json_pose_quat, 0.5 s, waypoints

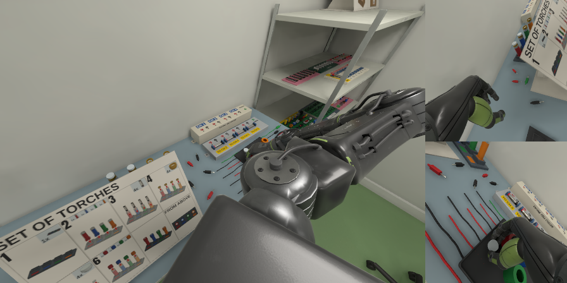R 130 -579 19, 0 2 -100, 100 0 0, 20, tips 15 29 124, 24 65 125, 6 63 125, -10 40 65, -21 39 59. L 556 194 232, 0 0 -100, -50 87 0, 13, tips 15 -27 124, 15 -66 125, 7 -44 74, -10 -40 66, -21 -39 60. Base. Head -59 44. Camera 63 -72 622, 37 -62 -70, -86 -51 0
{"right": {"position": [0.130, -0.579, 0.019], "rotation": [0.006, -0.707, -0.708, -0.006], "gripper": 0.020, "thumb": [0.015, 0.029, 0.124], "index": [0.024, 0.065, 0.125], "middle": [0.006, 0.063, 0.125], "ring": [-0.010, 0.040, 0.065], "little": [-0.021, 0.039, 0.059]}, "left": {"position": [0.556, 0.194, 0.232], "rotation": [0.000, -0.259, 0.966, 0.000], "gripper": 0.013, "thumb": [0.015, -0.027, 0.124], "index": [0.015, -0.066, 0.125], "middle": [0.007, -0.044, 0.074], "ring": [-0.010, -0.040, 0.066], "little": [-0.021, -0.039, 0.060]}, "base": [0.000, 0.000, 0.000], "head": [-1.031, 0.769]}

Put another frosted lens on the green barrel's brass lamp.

{"right": {"position": [0.130, -0.580, 0.045], "gripper": 0.003, "thumb": [0.015, 0.038, 0.121], "index": [0.023, 0.059, 0.124], "middle": [0.006, 0.059, 0.123], "ring": [-0.010, 0.040, 0.060], "little": [-0.020, 0.040, 0.054]}, "left": {"rotation": [0.000, -0.259, 0.966, -0.001], "gripper": 0.012, "thumb": [0.016, -0.027, 0.124]}, "head": [-1.029, 0.769]}
